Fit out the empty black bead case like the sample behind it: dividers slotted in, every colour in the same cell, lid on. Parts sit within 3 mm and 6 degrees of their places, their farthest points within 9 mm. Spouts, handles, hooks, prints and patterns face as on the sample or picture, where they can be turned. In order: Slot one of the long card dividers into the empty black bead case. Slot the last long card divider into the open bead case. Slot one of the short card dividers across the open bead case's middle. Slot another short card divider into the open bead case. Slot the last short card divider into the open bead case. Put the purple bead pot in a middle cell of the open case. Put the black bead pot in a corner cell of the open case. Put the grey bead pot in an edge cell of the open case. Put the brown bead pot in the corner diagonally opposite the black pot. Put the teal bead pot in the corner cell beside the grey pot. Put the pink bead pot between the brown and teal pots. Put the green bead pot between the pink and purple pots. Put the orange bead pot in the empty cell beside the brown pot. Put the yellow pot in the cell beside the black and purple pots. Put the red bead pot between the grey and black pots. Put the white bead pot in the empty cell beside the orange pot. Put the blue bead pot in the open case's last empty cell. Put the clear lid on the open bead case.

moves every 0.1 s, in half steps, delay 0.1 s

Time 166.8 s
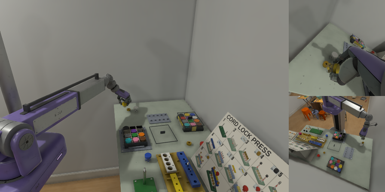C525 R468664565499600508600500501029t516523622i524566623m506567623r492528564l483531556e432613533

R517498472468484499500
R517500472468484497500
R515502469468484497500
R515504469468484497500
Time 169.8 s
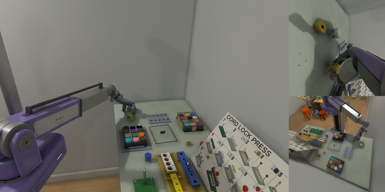C525 R480676542524577441591503541029t515522622i524566623m506567623r492528564l483531556e436629533

Rr499500500l499500500
Rt500499500m500501500r500500499l499500500
Ri500501500m500501500r500500499l500500501
Rt500497500i500503500m500503500l501500500
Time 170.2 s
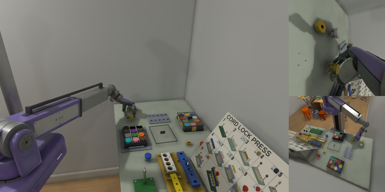C525 R480676542524577441591503541033t515520623i524568623m506569623r492528564l482531556e436629533

Rt500494499i500508500m500506500r500500503l501500504
R500494498506500503500t500493499i500511499m500509500r500499505l501499506
R500492496512500505500t501493500i500511500m500510500r500502509l500500506
R501488494519500508500t500496500r500501506l500501509
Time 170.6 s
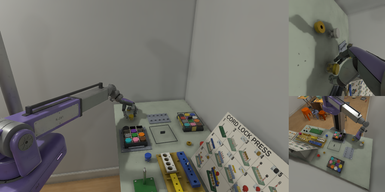C525 R480675542523579443591503541047t515515622i524577623m506576623r492528568l483531560e436628532

R501484494525500511500t500499500i500503500m500504500
R501482492531500511500t500501500r499501503l500501503
R501482492533500514500r499501503l500501502
R501482492531500513500l500501502
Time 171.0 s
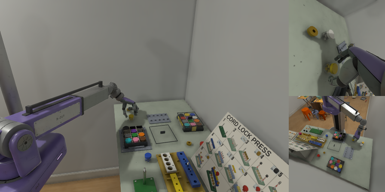C525 R480673541517590459591502542054t515513622i524581623m506581623r492530575l482532566e438623525

R503482492531500513500r500501502
R501484492531500511500l500501502
R501482492533500512500r500501501l500500502
R501482492531500513500
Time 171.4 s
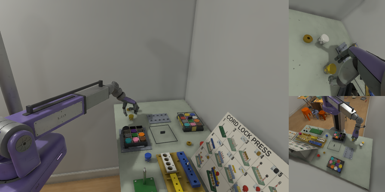C525 R480670541509598480591501542053t515513622i524581623m506581623r491531577l482533569e442617514

R501484492529500513500
R503488492521500508500l500500501
R501492494515500506500l500500501
hold
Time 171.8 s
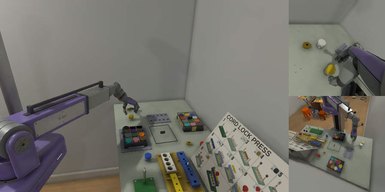C525 R480667540501600497591500542053t515513622i524581623m506581623r491532578l482532570e445614504

R500498498
hold
hold
R500510496t500502500i500499500m500498500
R502524496t500505500i500496500m500495500
